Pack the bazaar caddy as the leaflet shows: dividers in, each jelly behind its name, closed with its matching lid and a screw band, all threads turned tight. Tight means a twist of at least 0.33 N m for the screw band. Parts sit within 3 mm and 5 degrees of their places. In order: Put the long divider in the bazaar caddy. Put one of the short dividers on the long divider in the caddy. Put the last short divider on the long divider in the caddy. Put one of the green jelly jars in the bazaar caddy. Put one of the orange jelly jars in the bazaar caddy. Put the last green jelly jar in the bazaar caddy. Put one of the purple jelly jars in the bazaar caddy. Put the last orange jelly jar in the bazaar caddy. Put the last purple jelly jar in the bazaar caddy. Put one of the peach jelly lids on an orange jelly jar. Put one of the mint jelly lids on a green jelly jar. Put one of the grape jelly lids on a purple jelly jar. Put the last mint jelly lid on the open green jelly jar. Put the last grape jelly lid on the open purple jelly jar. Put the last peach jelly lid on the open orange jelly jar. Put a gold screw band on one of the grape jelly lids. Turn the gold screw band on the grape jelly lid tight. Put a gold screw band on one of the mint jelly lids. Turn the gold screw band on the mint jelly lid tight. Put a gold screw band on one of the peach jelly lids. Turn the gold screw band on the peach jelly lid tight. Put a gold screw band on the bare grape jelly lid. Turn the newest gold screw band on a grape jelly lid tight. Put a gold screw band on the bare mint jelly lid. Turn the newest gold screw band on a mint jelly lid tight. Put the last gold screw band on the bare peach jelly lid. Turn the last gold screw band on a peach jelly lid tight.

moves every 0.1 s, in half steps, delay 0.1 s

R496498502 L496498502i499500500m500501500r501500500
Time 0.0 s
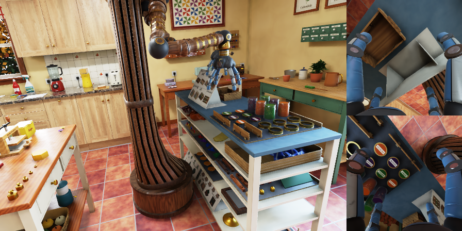C519 R574569570500600500470500595195t500390679i609500679m500609679r391500679e478504529 L591564687500600500530500405195t500610679i610500679m500390679r390500679e492501654

L496490502t500494500i494500500m500506500r506500500
L496478502t500488500i488500500m500512500r512500500
L495460503t500489500i488500500m500512500r512500500
L490444507t500491500i489500500m500511500r511500500
L478438520500498500500t500494500i489500500m500511500r511500500
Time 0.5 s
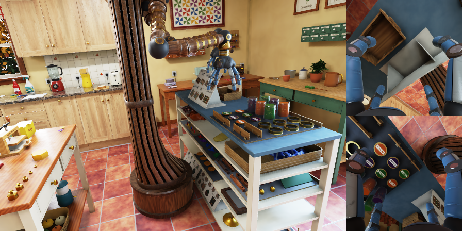C519 R573569570500600500470500595195t500390679i609500679m500609679r391500679e478504529 L590558688500600500530500405175t500598679i597500679m500403679r403500679e492500654

L462442536500496500500t500495500i489500500m500511500r511500500e500472473
L445458556500494500500t500494500i489500500m500511500r511500500e497456457
L428478571500492500500t500493500i489500500m500511500r511500500e495448453
L419494580501492502500t500492500i489500500m500511500r511500500e496452460
L413500585502492504500t500492500i489500500m500511500r511500500e499462471
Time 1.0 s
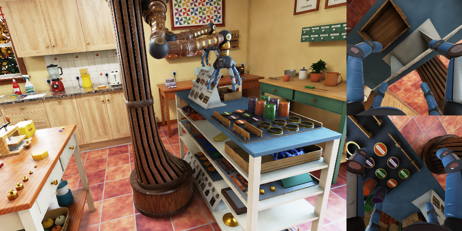C519 R573569570500600500470500595195t500390679i609500679m500609679r391500679e478504529 L577547701502600499535499406148t500587679i580500679m500420679r420500679e490492645

L411504586502492504500t500491500i488500500m500512500r512500500e497488490
L413504587501490502500t500491500i488500500m500512500r512500500e507482492
L412502588501490502500t500491500i488500500m500512500r512500500e513486496
L411502586502492504500t500491500i488500500m500512500r512500500e510508511
L412504588504492503500t500489500i488500500m500512500r512500500e525496510
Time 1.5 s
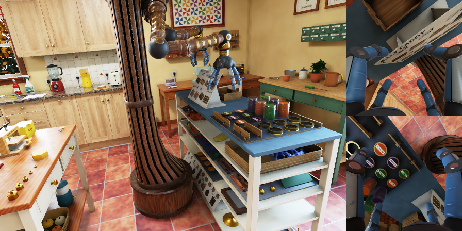C519 R573569570500600500470500595195t500390679i609500679m500609679r391500679e478504529 L553548724501600499543498409116t500573679i563500679m500438679r438500679e491486641

L412502588501490502500t500488500i488500500m500512500r512500500e537488513
L413502585501490502500t500488500i487500500m500513500r513500500e534510528
L413502587501492502500t500487500i487500500m500513500r513500500e534520537
L412502588501492502500t500487500i487500500m500513500r513500500e555500540
L413502585501490502500t500487500i487500500m500513500r513500500e559504547
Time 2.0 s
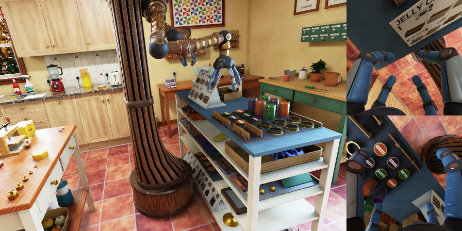C519 R573569570500600500470500595195t500390679i609500679m500609679r391500679e478504529 L530548748501600500549499413078t500554679i544500679m500456679r456500679e500488648

L420502577501492502500t500487500i487500500m500513500r513500500e557506552
L431502567501494502500t500487499i487500499m500513499r513500499e559496551
L449502550501494502500t500487499i493500499m500507499r507500499e543498541
L465500533t500487500i495500500m500505500r505500500
L479498517501498502500t500497500i498500499m500502499r502500499
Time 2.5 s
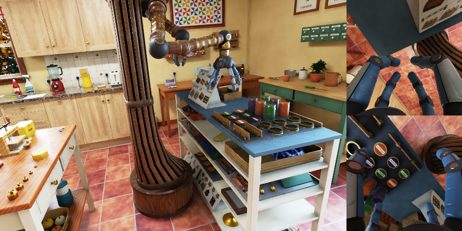C519 R574569570500600500470500595195t500390679i609500679m500609679r391500679e478504529 L512549766501600500555499416040t500533679i527500679m500473679r473500679e516489663

Lt500495497i487500495m500513495r513500495
L496500502t500497500i499500500m500501500r501500500
Lt500495499i495500498m500505498r505500498
Lt500489495i488500493m500512493r512500493
Lt500500501i503500502m500497502r497500502
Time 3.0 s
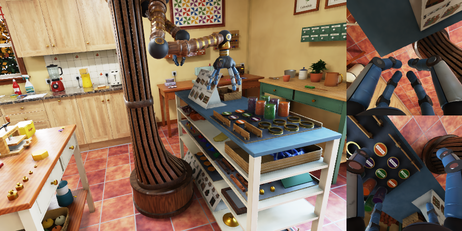C519 R573569570500600500470500595195t500390679i609500679m500609679r391500679e478504529 L511549767500600500555500417026t500525678i520500677m500480677r480500677e517490665

Lt500500501i501500501m500499501r499500501
L493500504t500497499i496500498m500504498r504500498
Lt500502501i506500502m500494502r494500502
Lt500503502
Lm500491504
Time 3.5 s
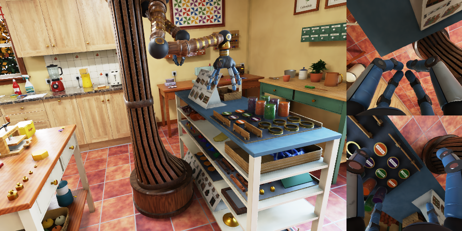C519 R573569570500600500470500595195t500390679i609500679m500609679r391500679e478504529 L510549767500600500555500417021t500522677i519500676m500481676r481500676e517490665

hold
B500499499
B500494491
B499486478
B497476464
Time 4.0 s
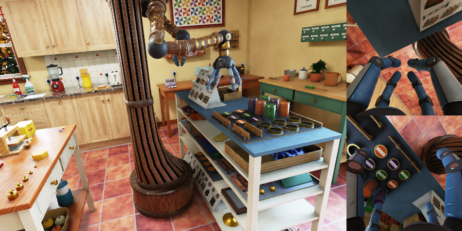C519 R572568566500600500472500596195t500390679i609500679m500609679r391500679e477504528 L513549765500600499554500416030t500525679i525500678m500475679r475500678e517490663

B496467452
B495460442
B495455434
B494453430
B494453429
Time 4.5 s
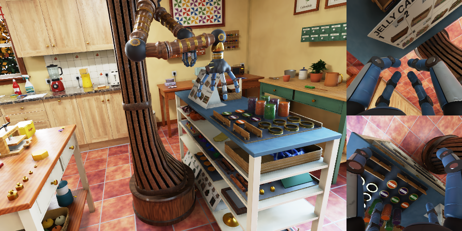C519 R552569520499600500493500600195t500390679i609500679m500609679r391500679e453504506 L536549727500600500535500406030t500525679i525500678m500475679r475500678e519490631

B494454431
B494458436
B495463444
B496470455
B498479468
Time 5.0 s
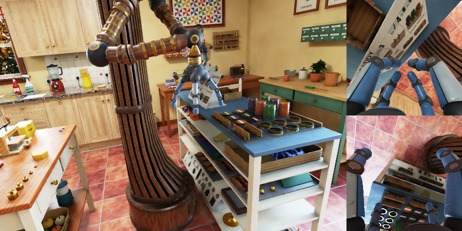C519 R517569476500600501517499599195t500390679i609500679m500609679r391500679e416504485 L551549680500600500511500401030t500525679i525500678m500475679r475500678e512491590

B499488482
L503502510 B501495491
B505495489
B510490477
B515484463
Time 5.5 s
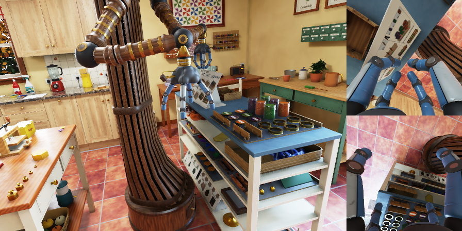C519 R507568467500600500524500597195t500390679i609500679m500609679r391500679e405505481 L556549669500600500504500400030t500525679i525500678m500475679r475500678e509491578

B520478452
B523472442
B526468435
B528467430
B528466427
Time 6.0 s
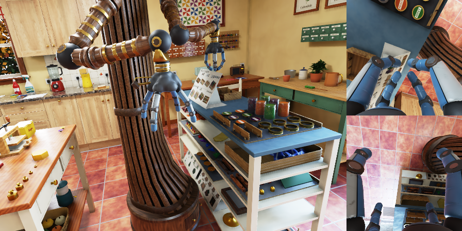C519 R483569438500600500544500590195t500390679i609500679m500609679r391500679e388504475 L573549625500600500483500401030t500525679i525500678m500475679r475500678e507490550

B528466426
B527467429
B525470434
B523473441
B520477450
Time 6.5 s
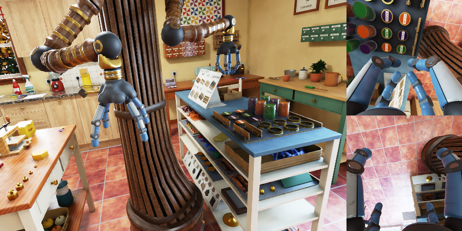C519 R444569413500600501566500575195t500390679i609500679m500609679r391500679e362504475 L580549569500600500457500410030t500525679i525500678m500475679r475500678e498490514

B515482461
B510489474
B505495488
hold
hold
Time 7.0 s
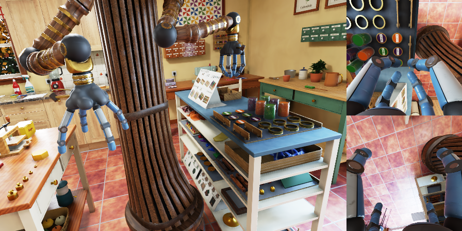C519 R427569406500600501574499568195t500390679i609500679m500609679r391500679e350504477 L579549547500600501448500415030t500525679i525500678m500475679r475500678e490491498

hold
hold
hold
hold
hold
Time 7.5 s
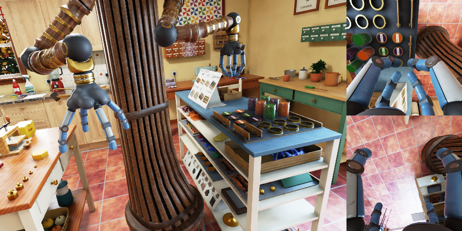C519 R427569407500600501574500568195t500390679i609500679m500609679r391500679e350504476 L579549547500600500448500415030t500525679i525500678m500475679r475500678e490490498

hold
L501500506
R500504504 L500506504
R499518503e501518497 L499518503e496516500
R501534502e501536497 L501534502e497534499
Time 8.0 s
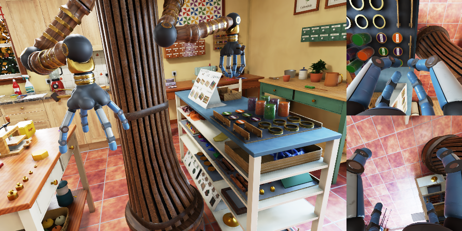C519 R427570407500600500574500568195t500390679i609500679m500609679r391500679e350504476 L580550548500600500448500414030t500525679i525500678m500475679r475500678e490490498

R501546502e502544499 L501546502e496542500
R499546503e502542499 L501548502e496540500
R499542503e502542499 L500544504e496540500
R500536504e501540497 L500538504e497538499
R500538504e501540497 L500540504e496538500
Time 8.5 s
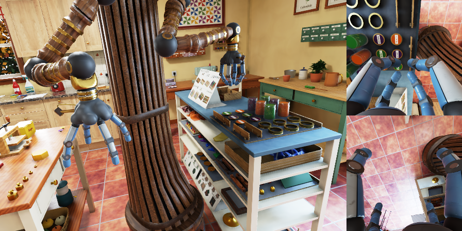C519 R427582406500600500574500568195t500390679i609500679m500609679r391500679e350515477 L579562548500600500448500414030t500525679i525500678m500475679r475500678e489501499

R500538504e501540497 L499538503e497538499
R499528503e500540496 L501528502e499538498
Re500524496 L501512502e501524497
hold
R502498504
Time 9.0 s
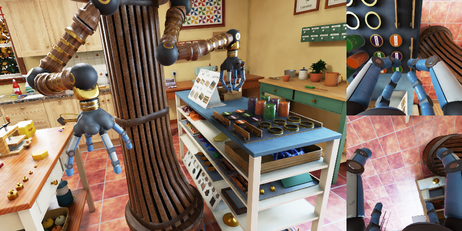C519 R427589407500600500574500568195t500390679i609500679m500609679r391500679e350525476 L580569547500600500448500415030t500525679i525500678m500475679r475500678e490511498

hold
L500502504
hold
L499496503e500488491
L497490504e503474483
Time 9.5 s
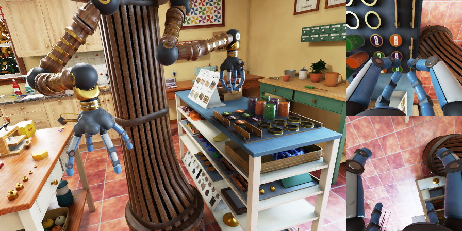C519 R427590407500600500574500568195t500390679i609500679m500609679r391500679e350525476 L579569548500600500448500415030t500525679i525500678m500475679r475500678e490511498

L490502507e498466479
L483524511e486476489
L474558511
L469586513
L467600514e448528534
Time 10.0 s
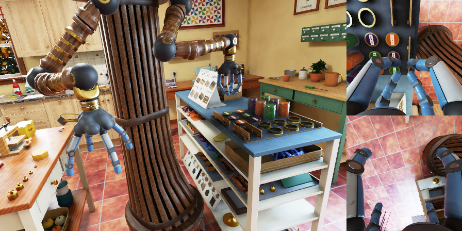C519 R427590407500600500574500568195t500390679i609500679m500609679r391500679e350525476 L575578549500600500448500415030t500525679i525500678m500475679r475500678e487506496

L469600513e451532540
L475588512e467522527
L482572509e481512516
L491550504
L497528504
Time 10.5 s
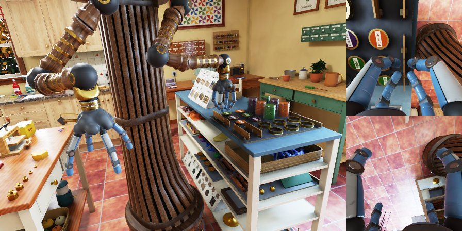C519 R427590407500600500574500568195t500390679i609500679m500609679r391500679e350525476 L568602551500600500448500414030t500525679i525500678m500475679r475500678e478513504

L499512503
hold
hold
hold
L503512501
L504528500
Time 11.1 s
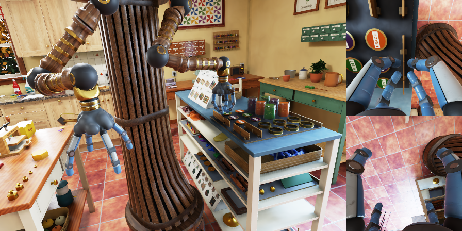C519 R427590407500600500574500568195t500390679i609500679m500609679r391500679e350525476 L568604551500600500448500415030t500525679i525500678m500475679r475500678e478514504

L504544503
L502552504
L501542502
L501524502e495508509
L499510503
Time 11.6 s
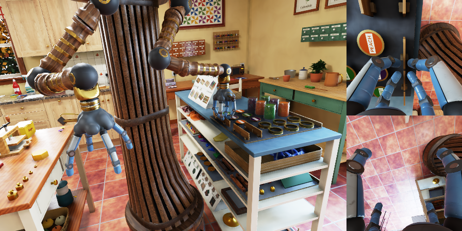C519 R427590407500600500574500568195t500390679i609500679m500609679r391500679e350525476 L568615551499600500448500415030t500525679i525500678m500475679r475500678e480517506

hold
hold
hold
hold
Lt500497500i498500500m500502500r502500500
Lt500495500i496500500m500504500r504500500
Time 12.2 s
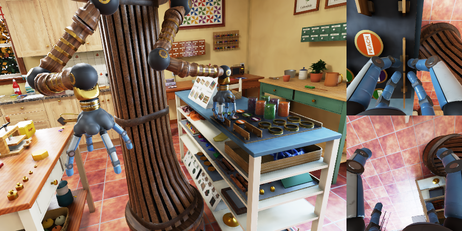C519 R427590407500600500574500568195t500390679i609500679m500609679r391500679e350525476 L568617551500600500448500415030t500525679i525500678m500475679r475500678e479517507

Lt500495500m500505500r504500500
Lt500495500i496500500m500505500r505500500
Lt500495500i496500500m500505500r505500500
Lt500495500i496500500m500505500r505500500
Lt500495500i495500500m500505500r505500500
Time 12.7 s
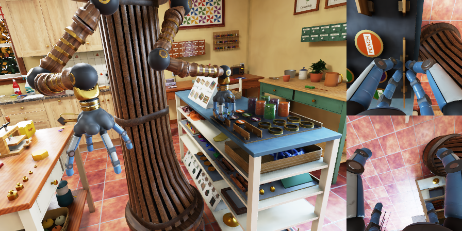C519 R427590407500600500574500568195t500390679i609500679m500609679r391500679e350525476 L568617551500600500448500415015t500517679i519500679m500482679r481500679e479517507

Lt500495500i495500500m500505500r505500500
Lt500500499i495500500m500501500r505500500
Lt500498499i498500499m500503499r502500499
Lt500495497i494501496m499508496r506500496
Lt500491496i490501494m499512494r509499494
Lt500491495i488501493m499513492r511499493
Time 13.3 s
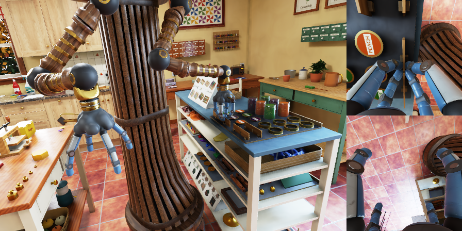C519 R427590407500600500574500568195t500390679i609500679m500609679r391500679e350525476 L568617551500600500448500415009t500514679i516499679m501485680r486501679e479517507

hold
Li490502494r509498495
Li490503494m497511494
hold
L502498504
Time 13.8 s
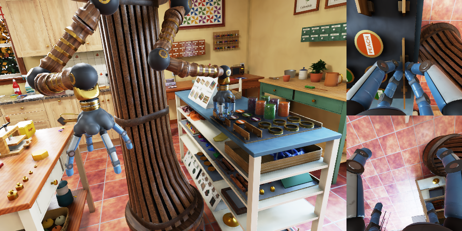C519 R427590407500600500574500568195t500390679i609500679m500609679r391500679e350525476 L568617551500600500448500415006t500512678i514499678m502487678r488501678e479517507

L502486504
L502468504
L507446510
L517428521i490504495
L536428536e537514498
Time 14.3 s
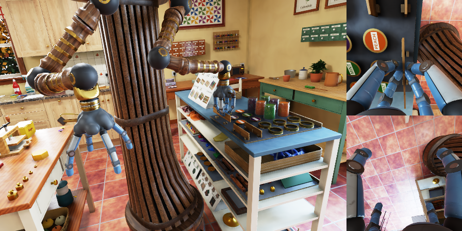C519 R427590407500600500574500568195t500390679i609500679m500609679r391500679e350525476 L570607552500600500448500415006t500512678i514499678m501486678r488501678e480516506

L554436556e562538508
L569446573e589554519
L580454581i490505494m496511493r508497495e604562531
L584460586e611564544
R499498503 L582468585e611560553
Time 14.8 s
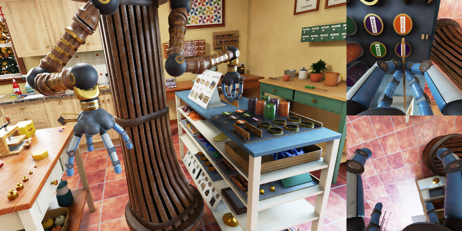C519 R428589407500600500574500568195t500390679i609500679m500609679r391500679e350525476 L587591569500600500448500415006t500512678i514499678m501487678r487501678e499526509

L580478586e607556559
L579486584e601548566
L575494579e591538567
L572498574i490506495m496511494r508496496
L567500569
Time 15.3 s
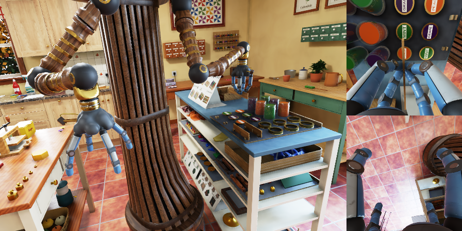C519 R427589407500600500574500568195t500390679i609500679m500609679r391500679e350525476 L609587591499600500448499414006t500512678i514499678m501487678r487501677e529541526

L564502567e559524567
L561502561e556518564
L560500559i490507494m495511494
L560500559e572486525
L559502562e589464499
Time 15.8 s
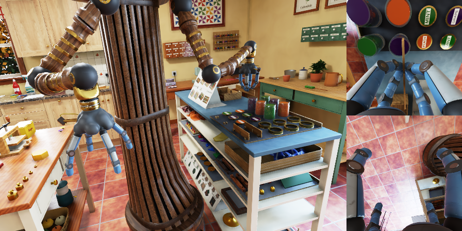C519 R427589407500600500574500568195t500390679i609500679m500609679r391500679e350525476 L626587608498600500448499415006t500512678i514499678m501486678r487501678e549546544

L557500570e606444488
L551498586e601448511
L532500602e577472543
L507502615e552492561
L490504621e539500570
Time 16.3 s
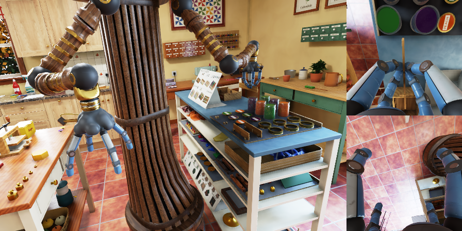C519 R428590407500600500574500568195t500390679i609500679m500609679r391500679e350525476 L638587631498600499448498415006t500512678i514499678m501486678r487501678e575535549

L484506622e533498573
L480510619e532496574
L480510619e531494576
L476510619e527494578
L468510616e523492578
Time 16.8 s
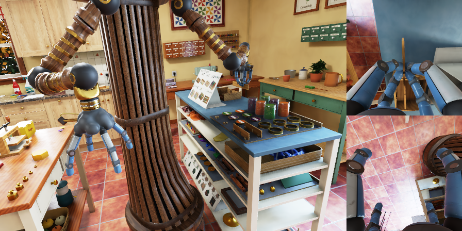C519 R428589407500600500574500568195t500390679i609500679m500609679r391500679e350525476 L633590664499600499448498415006t500512678i514499678m501486678r487501678e586534571

L460510613m494511494r509495495
L453510612
L450512607
L451516600
L458522583e500492560
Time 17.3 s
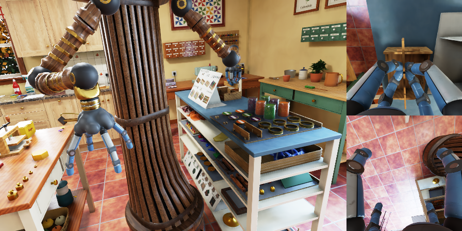C519 R428589407500600500574500568195t500390679i609500679m500609679r391500679e350525476 L620593695499600499448498415006t500512678i514499678m501486678r487501678e590532595

L471526559
L485526534
L494522514
L497512504
hold
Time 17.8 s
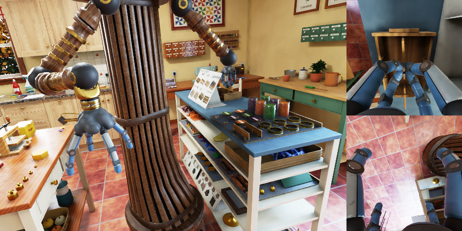C519 R428589407500600500574500568195t500390679i609500679m500609679r391500679e350525476 L615600706499600499448499415006t500512678i514499678m501486678r487501678e589531606

hold
hold
Lt501492496r508494496
hold
hold
L496498497
